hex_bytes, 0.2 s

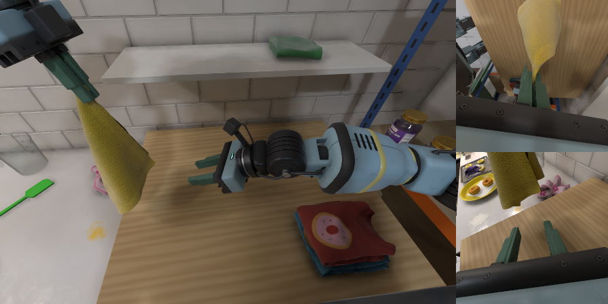R -71 366 302, -86 48 19, 21 0 98, 40. L -238 167 310, 33 94 -5, 17 -1 99, 3. Base. Head -6 45. Camera 1393, 0 70 71, 100 0 0

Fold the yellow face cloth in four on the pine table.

800800800800800800A2C800800800800800800FFF800800800800800
